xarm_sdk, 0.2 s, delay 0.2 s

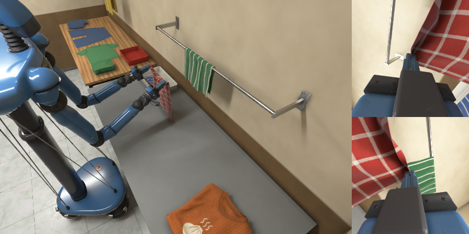R 689 -116 367, 92 15 37, -37 -6 93, 3. L 687 113 368, 92 -15 37, 37 -6 -93, 2. Base. Camera 212 -1121 1133, 35 63 -70, 87 -50 -1
right.set_servo_cartesian([688.8, -115.9, 367.3, 68.3, 0.2, 99.2])
right.set_gripper_position(24)
left.set_servo_cartesian([687.0, 113.4, 368.2, -68.2, 0.0, -99.5])
left.set_gripper_position(17)
base.move(0.0, 0.0, 0.0)

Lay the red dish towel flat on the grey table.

right.set_servo_cartesian([659.6, -118.1, 354.4, 82.7, 0.1, 99.7])
right.set_gripper_position(0)
left.set_servo_cartesian([658.7, 116.8, 354.3, -82.7, 0.0, -99.6])
left.set_gripper_position(0)
base.move(0.1, 0.0, 0.0)
